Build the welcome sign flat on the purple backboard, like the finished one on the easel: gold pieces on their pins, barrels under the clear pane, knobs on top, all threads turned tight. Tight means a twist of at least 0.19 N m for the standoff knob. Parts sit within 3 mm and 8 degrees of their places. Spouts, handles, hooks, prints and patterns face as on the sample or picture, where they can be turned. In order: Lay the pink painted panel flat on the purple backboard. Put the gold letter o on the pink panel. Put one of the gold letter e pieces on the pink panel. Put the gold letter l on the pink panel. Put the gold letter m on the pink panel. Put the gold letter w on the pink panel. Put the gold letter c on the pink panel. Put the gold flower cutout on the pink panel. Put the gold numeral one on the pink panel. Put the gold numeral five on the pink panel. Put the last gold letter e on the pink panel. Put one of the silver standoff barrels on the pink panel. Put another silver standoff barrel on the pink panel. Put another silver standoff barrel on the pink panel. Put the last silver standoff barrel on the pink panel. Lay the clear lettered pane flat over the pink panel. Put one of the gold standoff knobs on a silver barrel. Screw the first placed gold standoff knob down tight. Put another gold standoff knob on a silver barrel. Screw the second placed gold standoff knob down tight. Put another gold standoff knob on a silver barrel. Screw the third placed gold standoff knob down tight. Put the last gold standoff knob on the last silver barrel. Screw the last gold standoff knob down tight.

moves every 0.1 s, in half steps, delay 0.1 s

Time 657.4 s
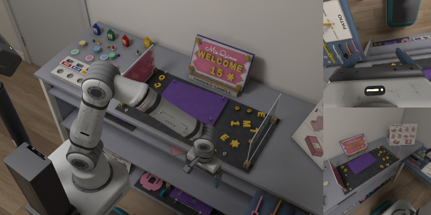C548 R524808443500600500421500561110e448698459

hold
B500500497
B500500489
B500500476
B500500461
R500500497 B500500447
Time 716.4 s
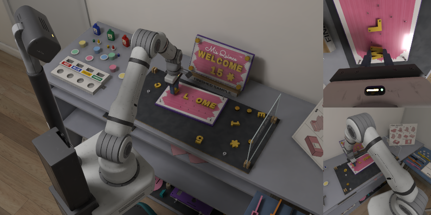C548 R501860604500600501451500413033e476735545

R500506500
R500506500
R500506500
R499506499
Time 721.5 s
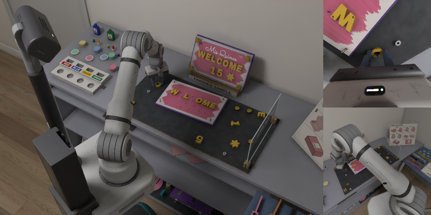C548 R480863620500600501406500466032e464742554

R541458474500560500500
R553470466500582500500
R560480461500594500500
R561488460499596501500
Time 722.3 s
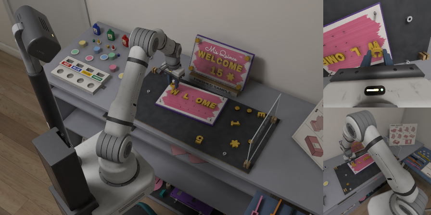C548 R500853607499600500426499567032e475732543

R560502459500598500500
R557506461499596499500
R551508467499588499500
R544512471500578500500
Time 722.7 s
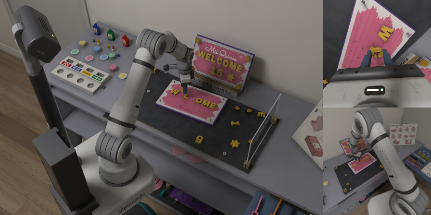C548 R515853597500600500500500600032e482731539

R536516477500562500500
R526520483500544500500
R514522492501524499500
R504520496
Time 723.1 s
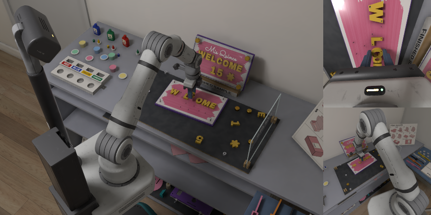C548 R523857592499600500546500589032e488733537

hold
R500502500
R500500500
hold
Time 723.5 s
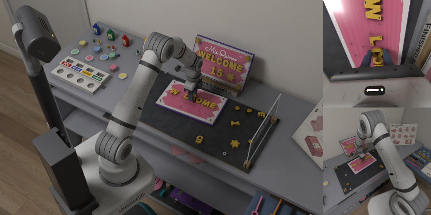C548 R524860591500600501549499587032e489734538

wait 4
R499502501500502500500
R499504501
R500506500
R500506500
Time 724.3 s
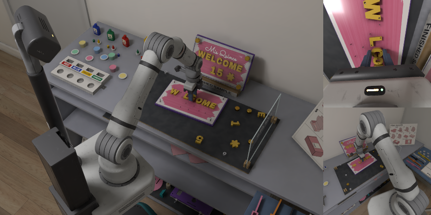C548 R524860591500600501550499587032e489735538

R499504499
R499504499
R500506500
R500506500
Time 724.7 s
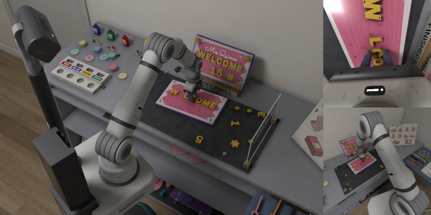C548 R524861591500600501550499587032e489735539

hold
R500500500500500500510
hold
hold
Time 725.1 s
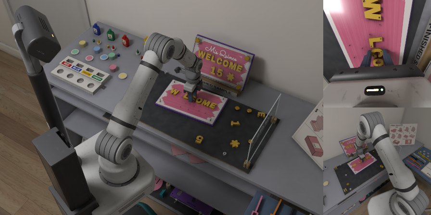C548 R524862591500600501550499587033e489736539

hold
hold
hold
R500488497
R504472493500502500509
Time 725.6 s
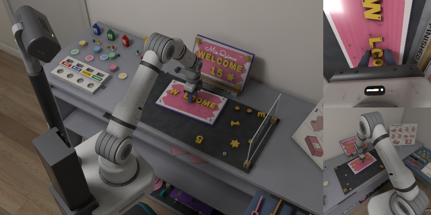C548 R524862591500600501550499587042e489736539

R516462473500506500500
R532460450500510500500
R549468424500516500500
R561478405499522501500
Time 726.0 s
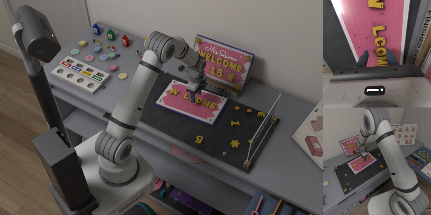C548 R527855586500600501553499585051e490730534

R565486398499524501500
R565490398500524500500
R565494398499522499500
R567496396499522499500
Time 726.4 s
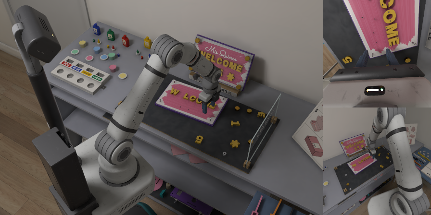C548 R543852561500600501569499573051e496725521

R567500396500524500500
R567502396500524500500
R565506398499524499500
R561510405497524500500
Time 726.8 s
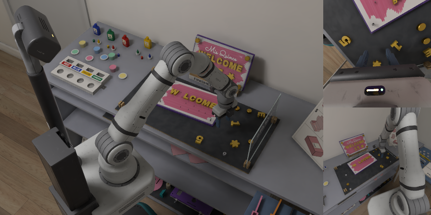C548 R557852538500600501581499559051e504723509

R551518420497520500500
R539524437499516499500
R523524464
R509522486500504500500
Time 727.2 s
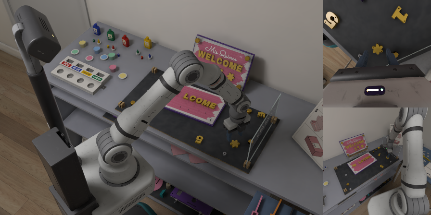C548 R567855523500600500588500548051e512726500

R501512499
R500504500
hold
hold
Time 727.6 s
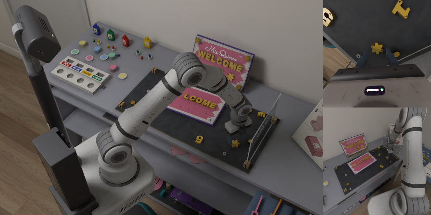C548 R568858522500600500589500546051e514728499

hold
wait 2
R500508500
R500520500
R500530500
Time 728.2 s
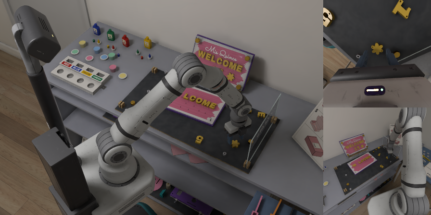C548 R568860522500600500589500547051e514729500

R500532500
R500524500
R500514500500500500477
R500506500
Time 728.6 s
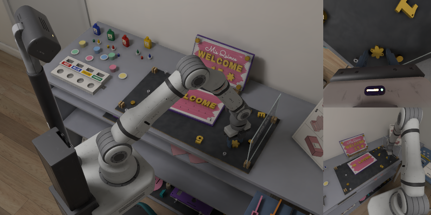C548 R568866522500600500589500547051e517733501

R500504500
hold
hold
hold
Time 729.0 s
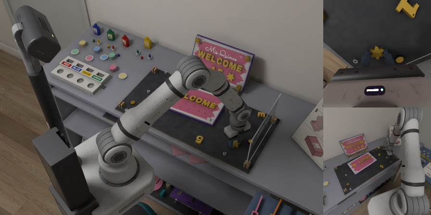C548 R568866522500600500589500547037e518733501

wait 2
R500488500
R497474503
R487456515500502500500
R477448534500508500500
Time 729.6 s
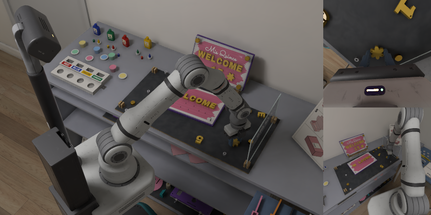C548 R567863522500600500589500546037e516731501

R457456559500516500500
R441468580500524500500
R433480592500526500500
R431488595500526500500
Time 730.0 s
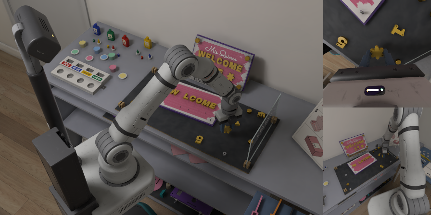C548 R559854534500600500593500536037e508725506

R431496595501528501500
R432500594501528501500
R438506585500526500500
R445512575500524500500
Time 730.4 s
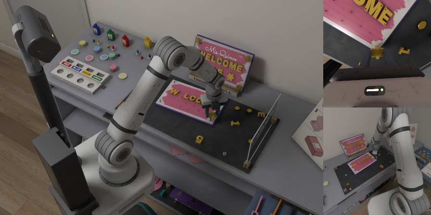C548 R542853557500600500599500514037e499724517

R457520559501520501500
R470524541503514500500
R484524521
R494518508
